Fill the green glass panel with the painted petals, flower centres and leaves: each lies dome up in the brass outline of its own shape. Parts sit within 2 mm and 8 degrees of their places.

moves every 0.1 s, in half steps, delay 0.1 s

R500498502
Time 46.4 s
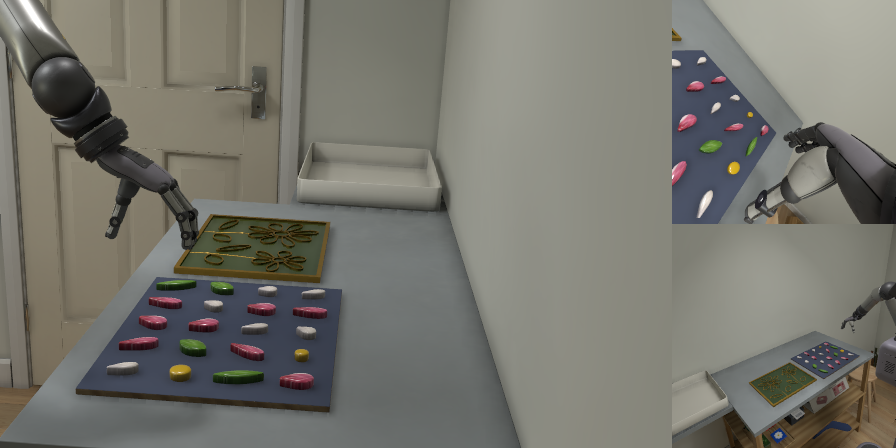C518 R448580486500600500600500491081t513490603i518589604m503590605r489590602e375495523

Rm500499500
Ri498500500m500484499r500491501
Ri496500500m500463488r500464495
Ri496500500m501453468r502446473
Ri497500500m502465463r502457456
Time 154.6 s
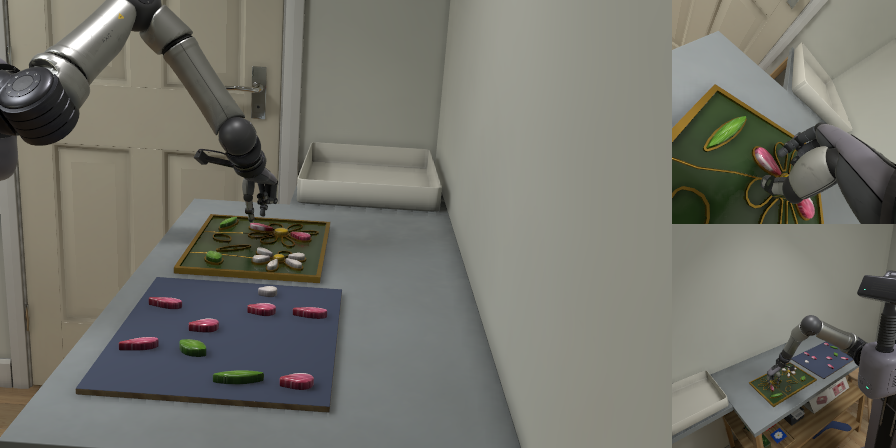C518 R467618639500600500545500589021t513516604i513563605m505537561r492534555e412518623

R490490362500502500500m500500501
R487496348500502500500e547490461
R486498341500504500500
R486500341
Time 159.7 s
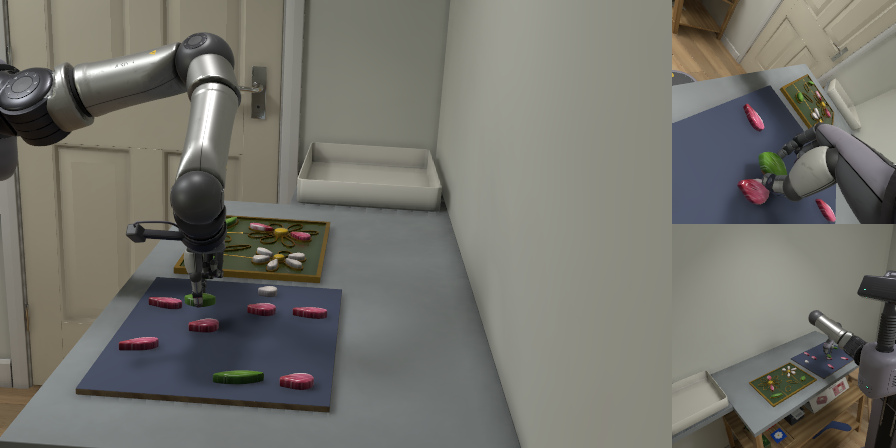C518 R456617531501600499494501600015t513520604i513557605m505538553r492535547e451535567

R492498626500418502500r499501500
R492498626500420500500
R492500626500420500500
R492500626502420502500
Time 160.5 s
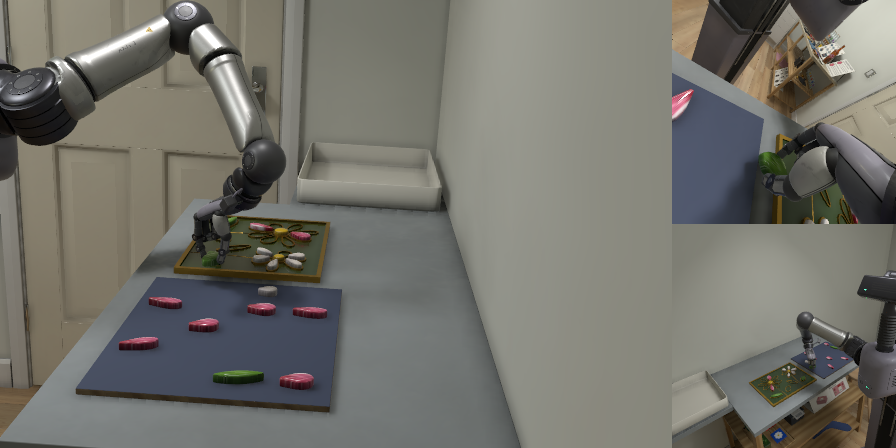C518 R454617574500600499413500550015t513520604i513557605m505538553r491536547e438525603

R490498624502420500500
R490498624502420500500
R492500624500420500500
R492500624500420500500
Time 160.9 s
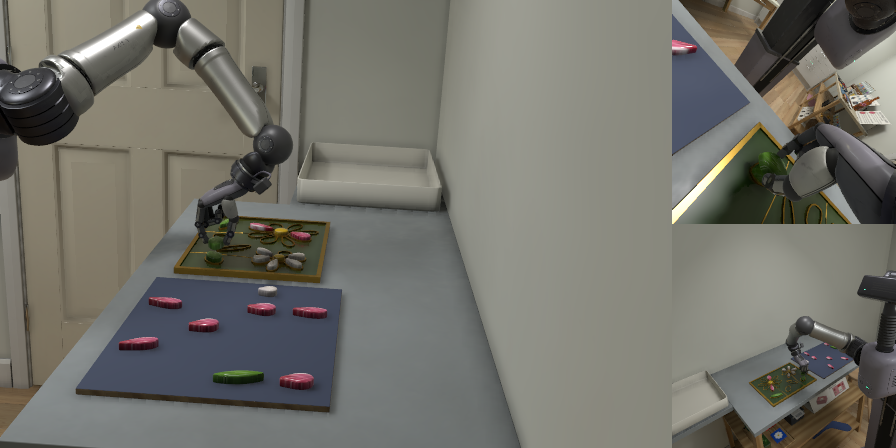C518 R453617596500600500400500502015t513520604i513557605m505538553r491536547e426524617

R492500622500422500500
R491504614502426500500
R490508604502434500500
R493516582500446500500
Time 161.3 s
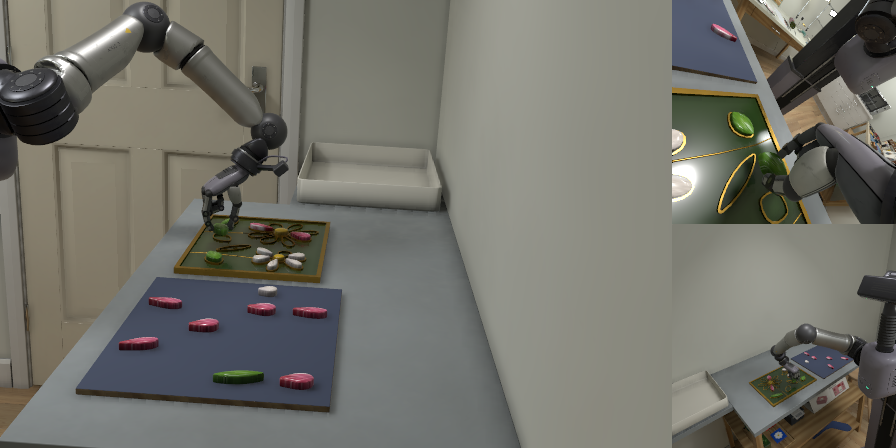C518 R452617617500600500410500457015t513520604i513557605m505538553r491536547e415528627

R495520562500460500500
R496524536500476500500
R496522518
R498518504
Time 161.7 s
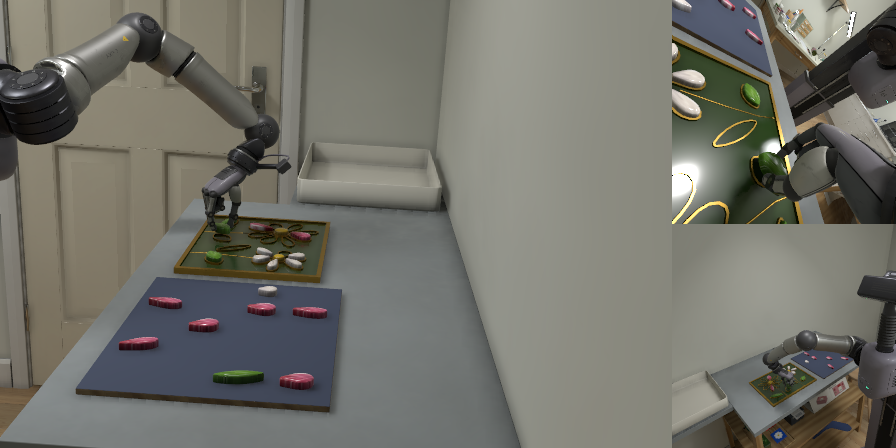C518 R451621627500600499422499437015t513520604i513557605m505538553r491536547e410533632

R498512500502500498500
R498506498
R498502500
hold
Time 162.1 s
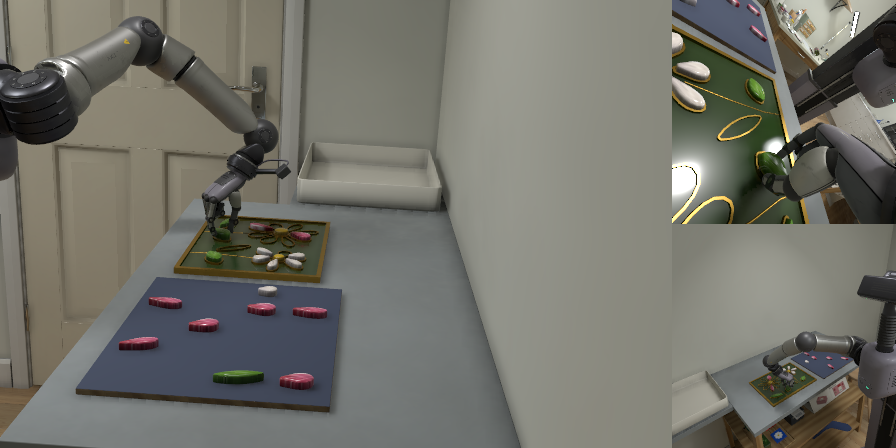C518 R451624628500600500423500437015t513520604i513557605m505538553r491536547e411535632

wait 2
R498498498500506500500
R496500498500510500500t502511497i501490497r500501499
R496502498
R496504498
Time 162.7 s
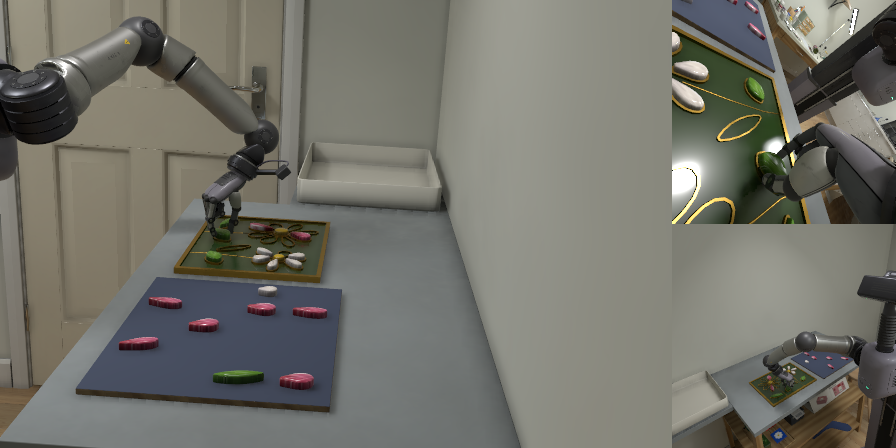C518 R451624628500600500421500439015t513520604i513557605m505538553r491536547e411535632

R498504500500502500500
R498502500t501508498i501492498
Rt500503500i500498500
Rt500499500i500501500
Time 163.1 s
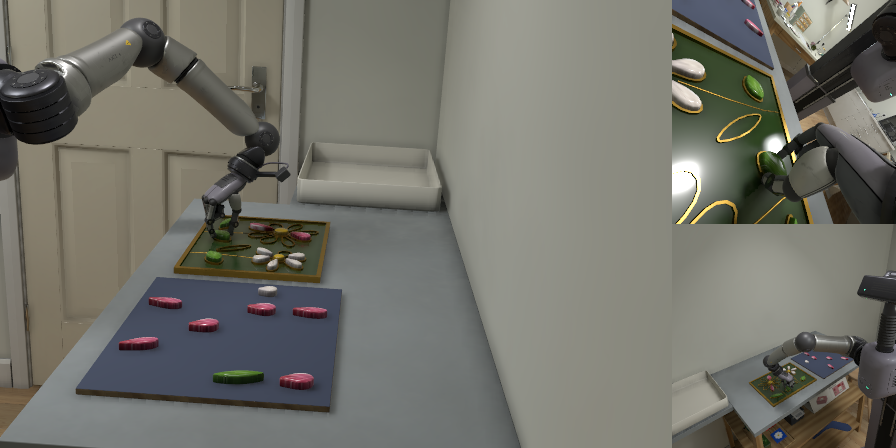C518 R451625628500600500419500441015t513520604i513557605m505538553r491537546e412535632

Rt500498500i500502500
Rt500497500i500503500
hold
Rt500499500i500502500m500500501r500499501
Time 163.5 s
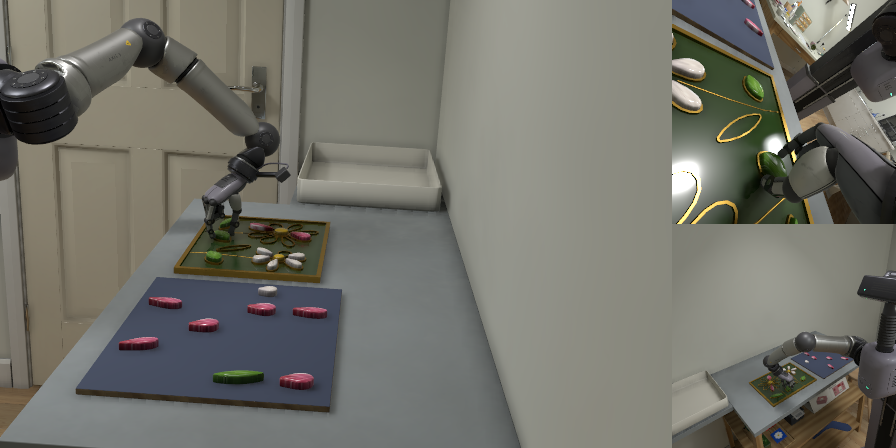C518 R451625627500600500419500441018t513518604i512559605m505538553r491537546e412535632

Ri500502500m500499505r500499504
R498496500m500498506
R498484500m500499506r500499504
R496472498t500499500m500500505r500499504
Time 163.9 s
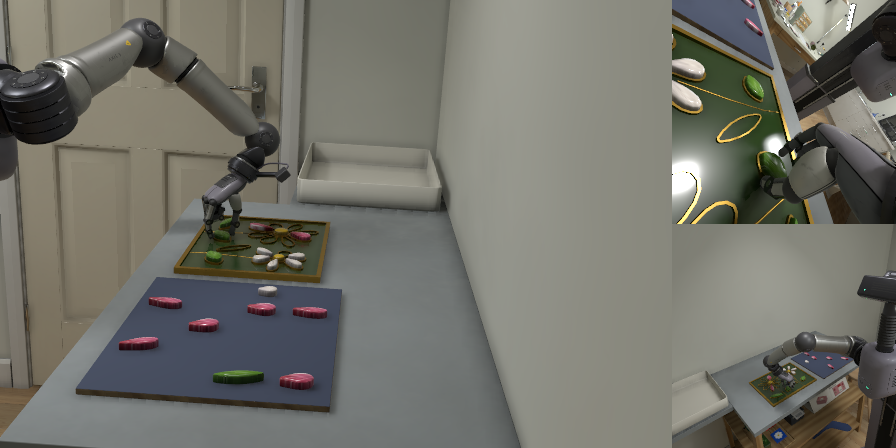C518 R451625627500600500419500441020t513517604i512562605m505536558r491536550e412535632

R495464487500504500500r501499504
R495464475500510500500t499500500r501499504
R494470449500522500500t500505500i501496500r500499502
R493476423500534500500t500502500i500498500m500500501
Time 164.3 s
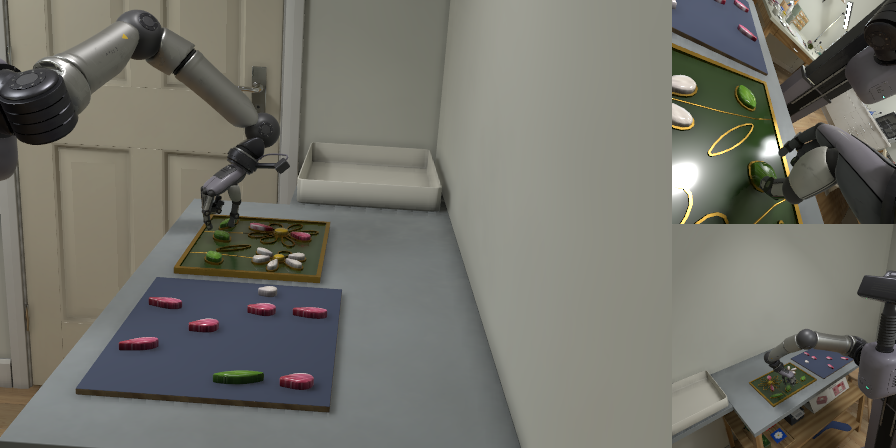C518 R451619625500600500417500444020t513516604i512562605m505536562r492534555e410532631

R490484390500548500500t500504500i500496500e530462465
R487490368500558500500t500499500i500501500e545464457
R484496353498564500500i500501500e558470448
R483498347498566500500
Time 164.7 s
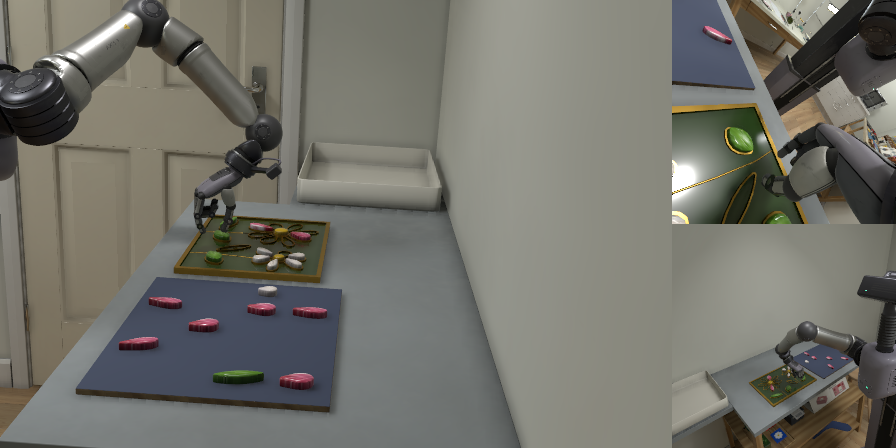C518 R449617606500600501405500470016t513519604i513560605m505536562r491534555e415525626

R483498347498568500500
R483498345500568500500
R485498347500568500500
R485498345498566500500
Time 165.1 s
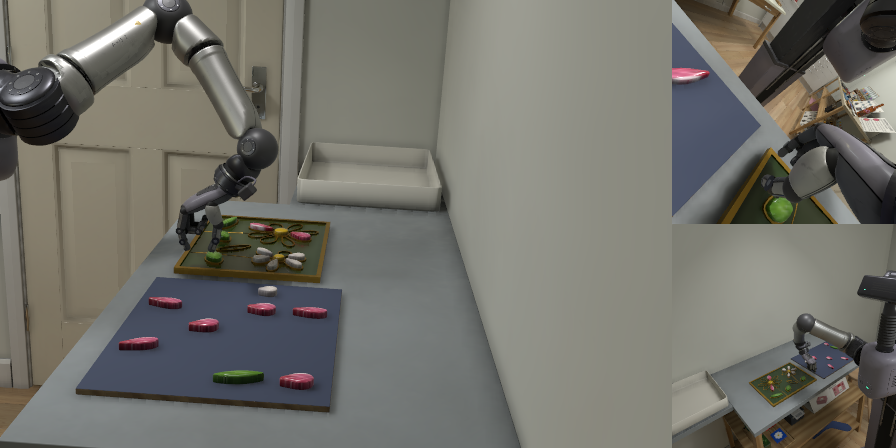C518 R447616579500600501401500511018t513518604i513561605m505536562r491534555e427522615

R485498345498566500500
R483498345498566500500
R483498347500566500500e567532371
R483500347498568500500e558538366
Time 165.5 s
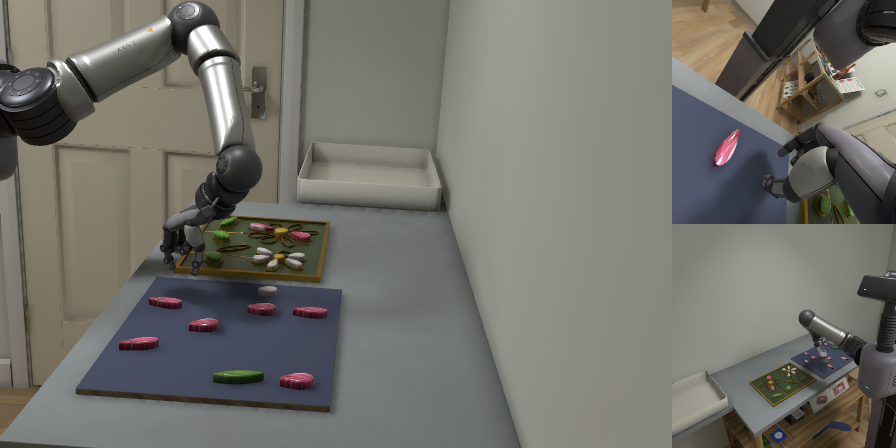C518 R445616552500600500413500550018t513518604i513561605m505536563r491534555e442525597

R483500347498568500500
R485500347498566500500
R484504357498562500500
R486508372498556500500
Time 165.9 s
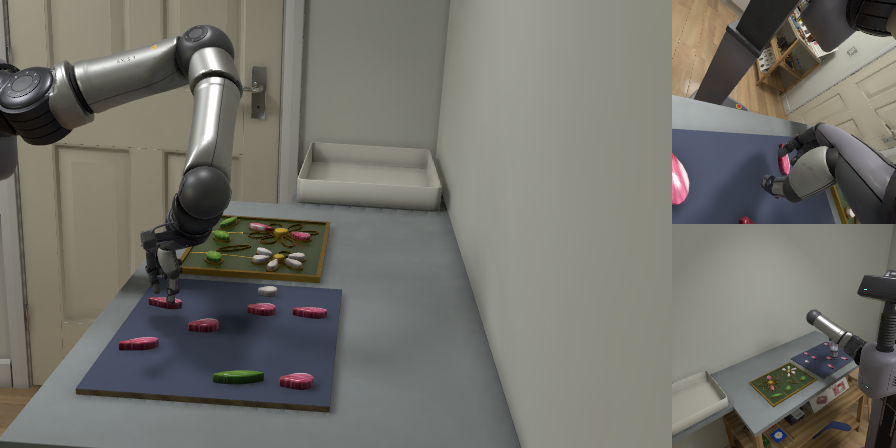C518 R442616525500600500441500580018t513518604i513561605m505536563r491534555e451533573

R487514398498544500500
R492516427500532500500
R495516457500520498500
R498512480
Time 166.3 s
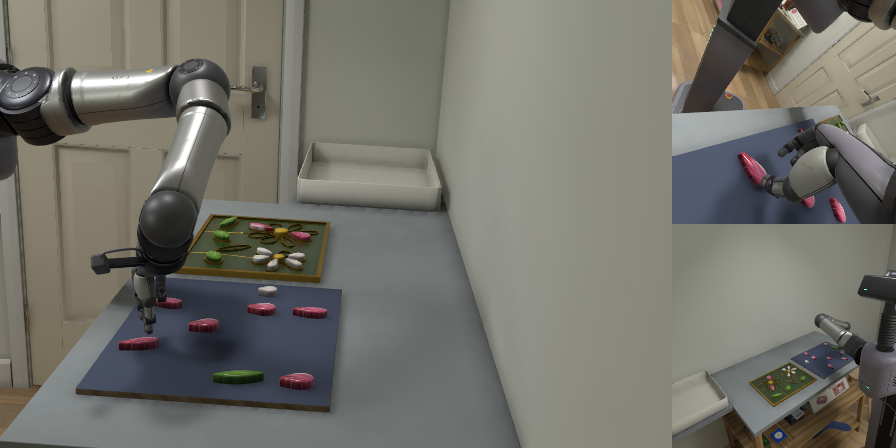C518 R440619507499600501463499593018t513518604i513561605m505536563r491534555e451544554

hold
R500500502498500500500
hold
hold
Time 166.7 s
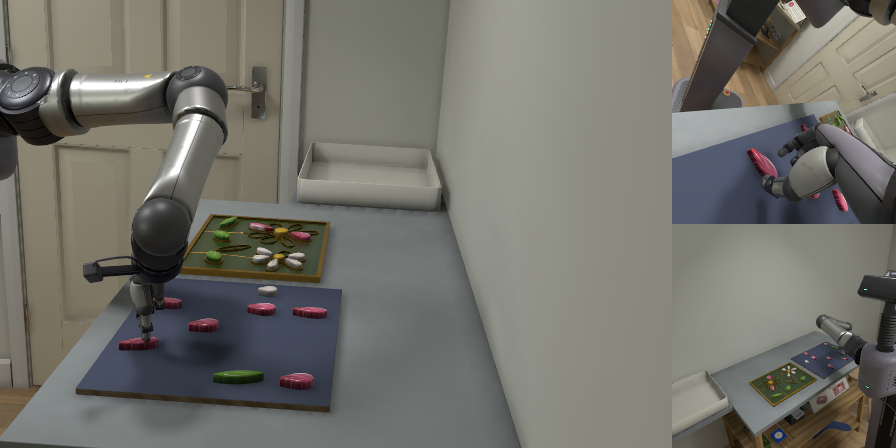C518 R440620505500600500466500594018t513518604i513561605m505536563r491534555e451546551

hold
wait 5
R498508502t500502500i500498500
R498514502t500506499i500494499m500500498r500500499
R498520502t500502500i500498500m500501500r501500500
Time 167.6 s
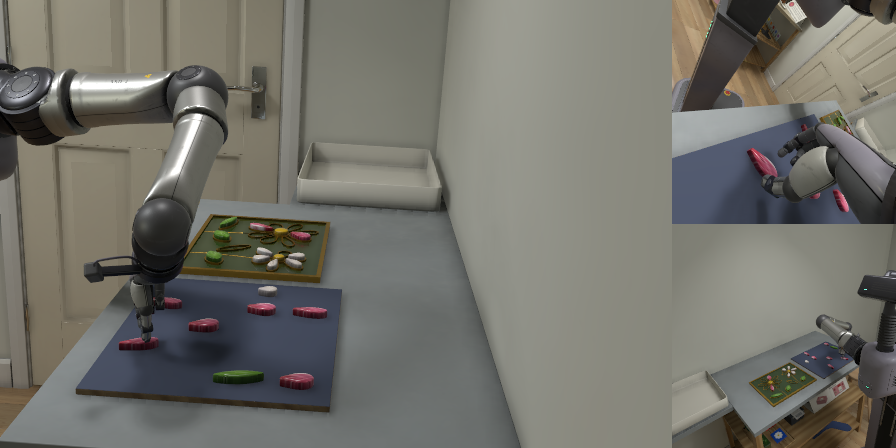C518 R440621505500600500466500594017t513519604i513560605m505536562r491534555e451546551

R498518502t500505499i500495499m500500499r500500499
R498514502t500498501i500502501m500500501r500500501
R500508502t500501501i500498501
Rt500502501i500497501
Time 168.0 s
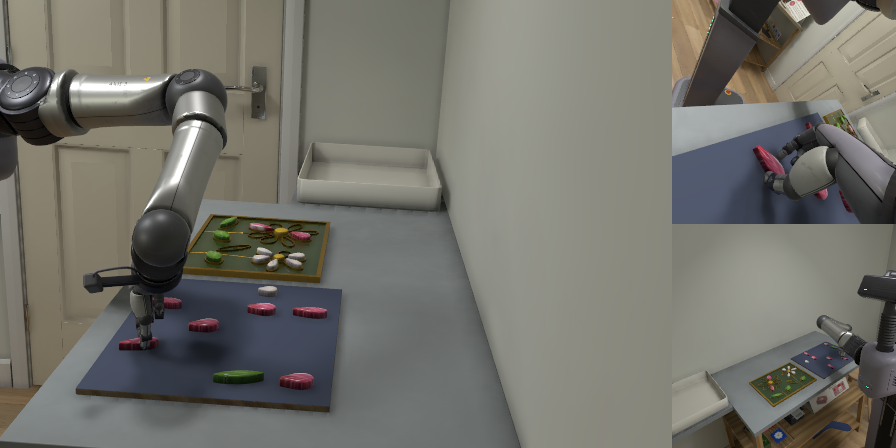C518 R440624505500600500466500594013t513522604i513557605m506536562r491533555e451547550

Rt500505500i500494500
Rt500506500i500495500
Rt500504499i500494499
Rt500508498i501491497m500500498r500500498
R498496502t501511497i502488496m500500497
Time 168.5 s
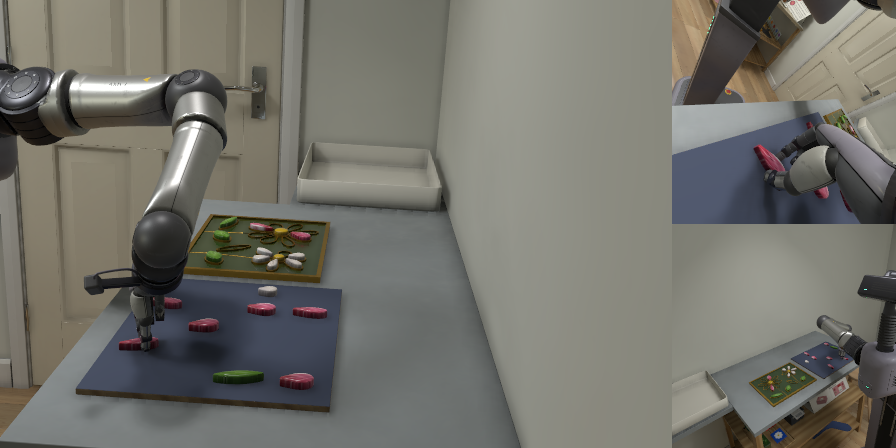C518 R440625505500600500466500594008t513525605i513553606m506536562r491534556e451548550

R500482504r500500497
R501468508t501512496m500500497
R507460525r500500498
R515464546500502500500m500500497r500500498e503464541
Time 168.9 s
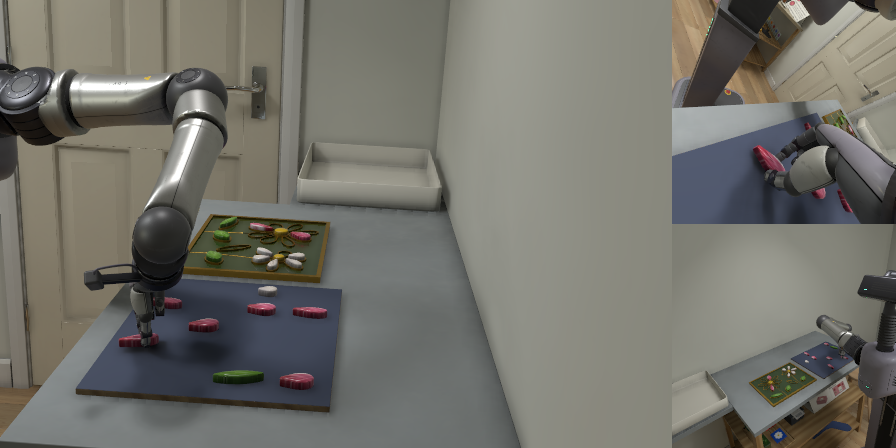C518 R440622506500600500466500594007t513525605i513552605m506536559r491534553e451547551

R528472576r500500498e501448559
R537480601
R546488626m500500497r500500498
R552494641500502500500
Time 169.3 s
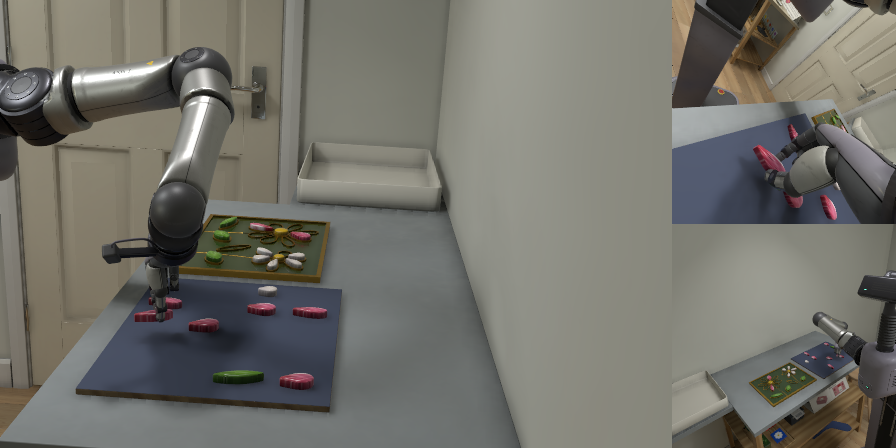C518 R445617516500600500467500594006t513525604i513552606m506537556r492534550e451539560

R555496649
R557498651m500501498r500501498
R557498651e470456585
R555498651502502500500
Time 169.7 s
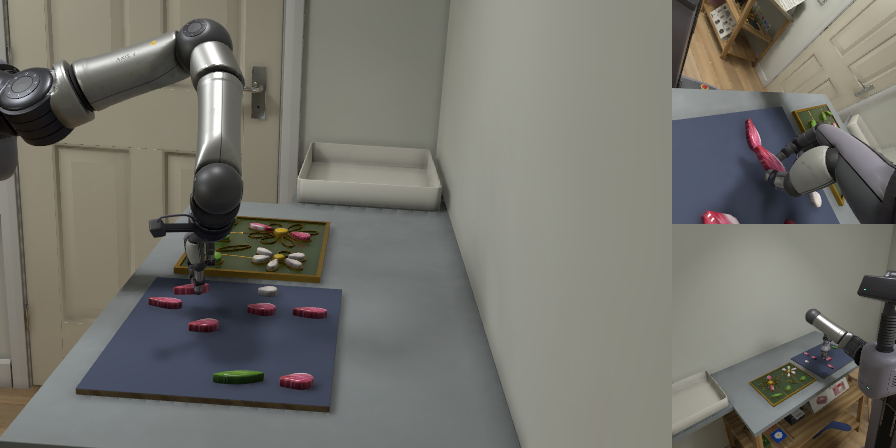C518 R454617541500600499467501595007t513525604i513552606m506537554r491534549e449530578

R555498651
R555498651r500501499
R557498651
R557498651500502500500
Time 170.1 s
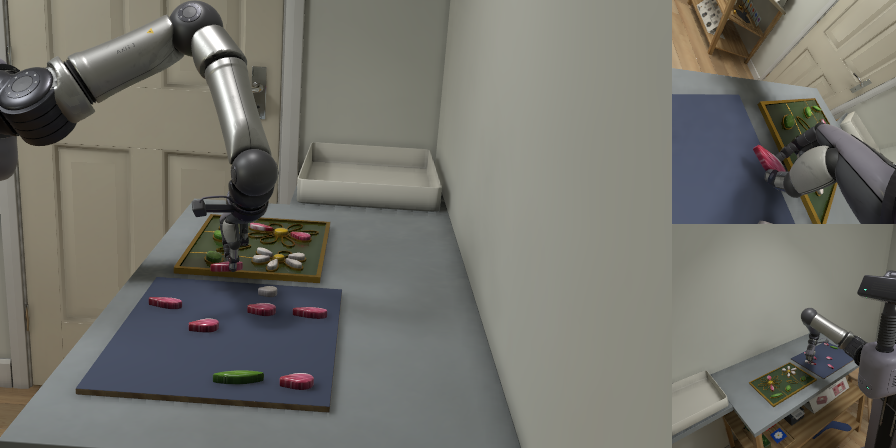C518 R465617568500600500468500595007t513525604i513552606m506538553r491535547e443524592

R555498651
R555498651
R555498649502502498500e483514542
R557498649e488522537
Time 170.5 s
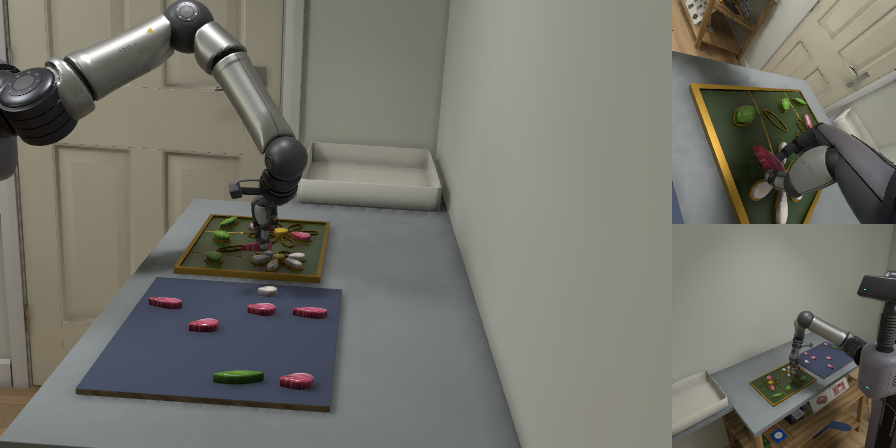C518 R475617594499600499469501595007t513525604i513552606m506538553r491536547e438525603

R557498649e494532534
R555498649e498542534
R553504639500502498500
R548508626
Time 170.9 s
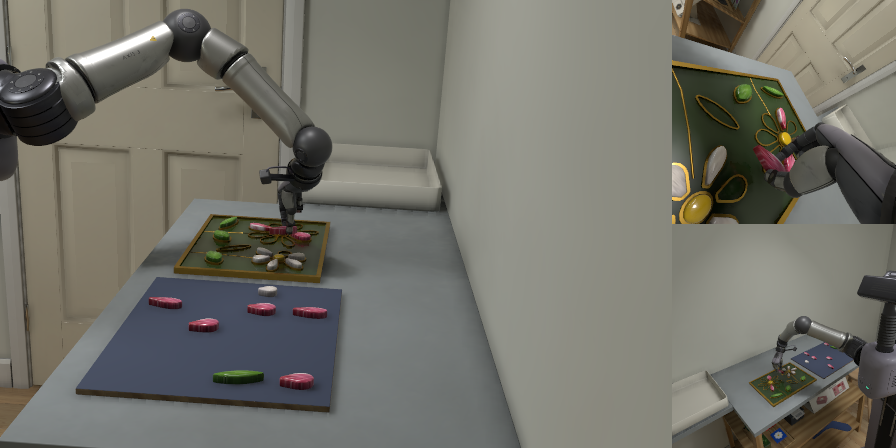C518 R485617621499600499469500595007t513525604i513552606m506538553r491536547e436530610

R537516599
R528520572502502498500
R518522540
R510520519
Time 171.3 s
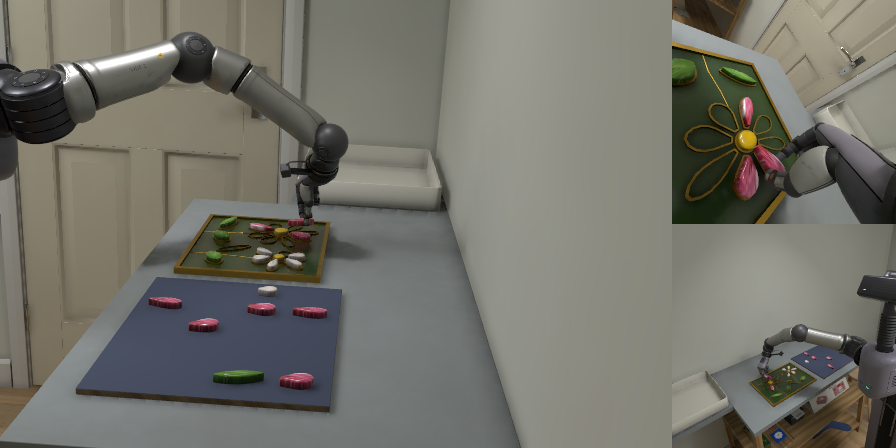C518 R492620640500600499470501595007t513525604i513552606m506538553r491536547e438540614

R504518504
R500512500
R498506498
hold
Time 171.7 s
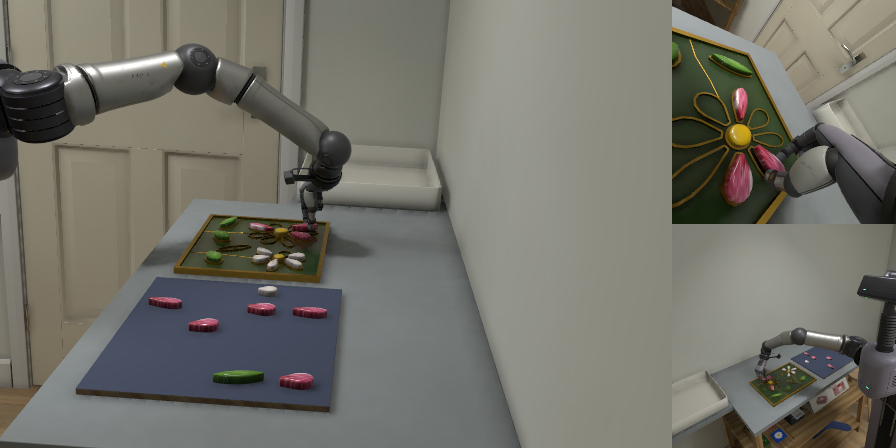C518 R494623643500600500471500596007t513525604i513552606m506538553r491536547e439544613

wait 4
R498498498
hold
R496498496
hold
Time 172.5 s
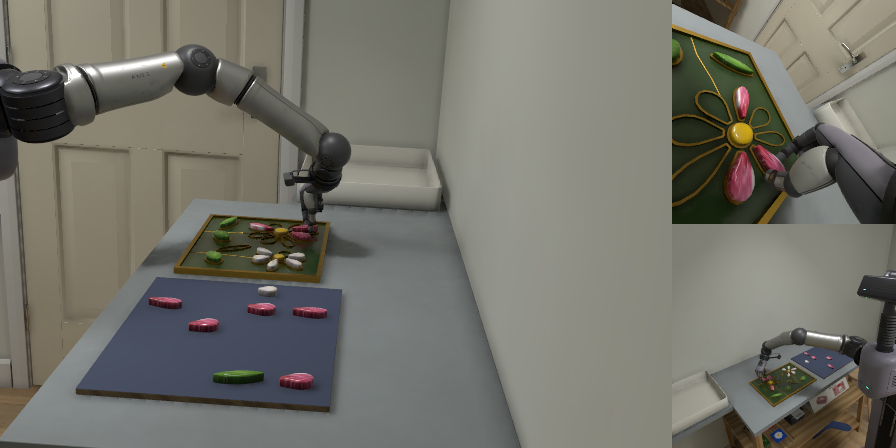C518 R494624642500600500471500596007t513525604i513552606m506538553r491536547e439544613

hold
R498496500
hold
R498498500
R498500502
R498502502500502500500
